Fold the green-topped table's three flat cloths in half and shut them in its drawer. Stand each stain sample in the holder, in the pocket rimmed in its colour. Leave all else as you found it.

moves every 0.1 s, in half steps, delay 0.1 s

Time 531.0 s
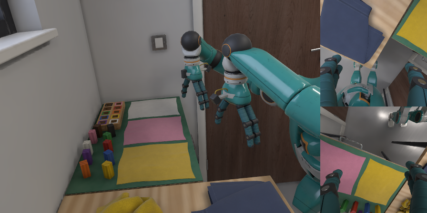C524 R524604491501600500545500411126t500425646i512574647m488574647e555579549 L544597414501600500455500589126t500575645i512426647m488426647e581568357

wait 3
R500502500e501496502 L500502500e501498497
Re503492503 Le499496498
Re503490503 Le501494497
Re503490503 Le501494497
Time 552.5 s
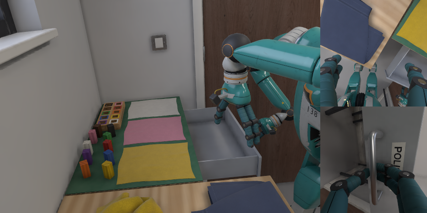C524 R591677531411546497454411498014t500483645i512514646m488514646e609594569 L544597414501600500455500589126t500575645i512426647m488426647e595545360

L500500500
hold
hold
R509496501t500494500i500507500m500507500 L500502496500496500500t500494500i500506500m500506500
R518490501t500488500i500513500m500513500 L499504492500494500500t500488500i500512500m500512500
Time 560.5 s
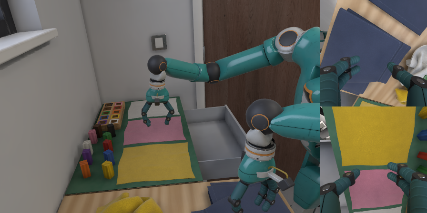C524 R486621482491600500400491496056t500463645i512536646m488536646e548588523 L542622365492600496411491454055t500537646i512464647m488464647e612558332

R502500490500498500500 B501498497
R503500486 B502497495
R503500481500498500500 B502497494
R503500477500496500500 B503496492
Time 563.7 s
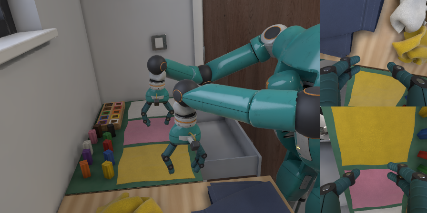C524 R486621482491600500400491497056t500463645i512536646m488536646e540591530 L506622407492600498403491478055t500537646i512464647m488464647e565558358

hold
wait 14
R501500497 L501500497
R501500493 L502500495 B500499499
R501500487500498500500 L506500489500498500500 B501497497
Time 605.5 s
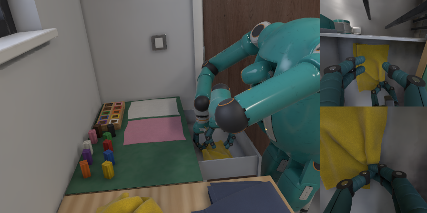C524 R536679518499600501402499482000t500496645i512498644m488503647e557601587 L549653481500600500400500496034t500526645i512475647m488475647e540581407

R503486501
R503484501
R501486502
R501488502
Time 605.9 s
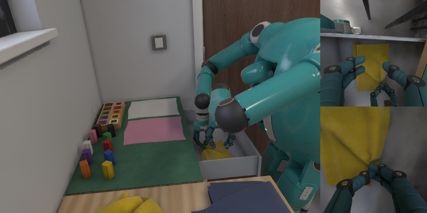C524 R536676518499600501402499482000t500496645i512498644m488503647e557600588 L548653481500600500400500496034t500526645i512475647m488475647e540581407

R503490501
R502492499
hold
R500498500
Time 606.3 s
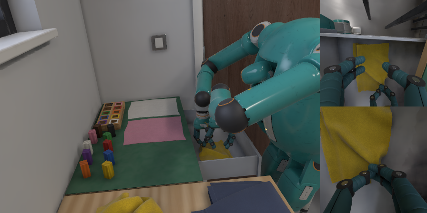C524 R536674518499600501402499482000t500496645i512498644m488503647e557599588 L548653481500600500400500496034t500526645i512475647m488475647e540581407

hold
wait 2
R503500501
R505498502499502498500
R508496503
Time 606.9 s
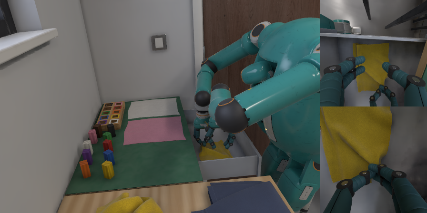C524 R537673518499600500402499482000t500496645i512498644m488503647e557599588 L549653481500600500400500496034t500526645i512475647m488475647e540581407

R512492503501502497500
R515490505501504497500
R518490506500504496500
R520488507498504496500
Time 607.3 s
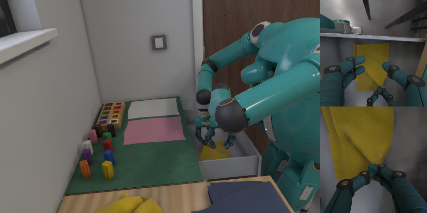C524 R539672519501600501401501484000t500496645i512498644m488503647e557599590 L549653481500600500400500496034t500526645i512475647m488475647e540581407

R523486508500506496500
R525488507499506494500
R525490507499506494500
R525492507499504494500
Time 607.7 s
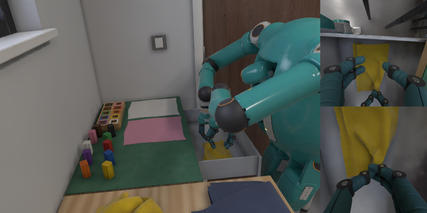C524 R544669521505600500401505488000t500496645i512498644m488503647e559598592 L549653481500600500400500496034t500526645i512475647m488475647e540581407

R525494507501504493500
R527498508501504493500
R527500508501504493500
R527502508501504491500
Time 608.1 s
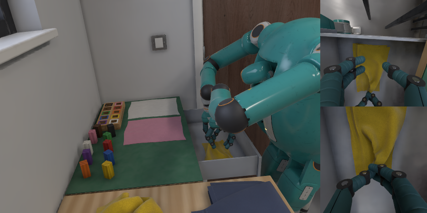C524 R550668522510600500401510491000t500496645i512498644m488503647e561598594 L549653481500600500400500496034t500526645i512475647m488475647e540581407

R527500508501504491500
R525500507501504493500
R522500506500504496500
R517502504500504496500
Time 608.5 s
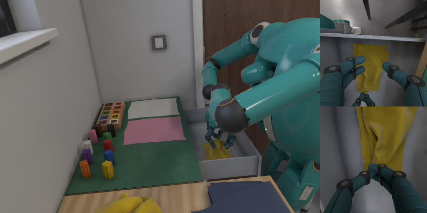C524 R556668524515599501401515494000t500496645i512498644m488503647e563598596 L549653481500600500400500496034t500526645i512475647m488475647e540581407

R514500503500502496500
R510500502
R505500502
hold
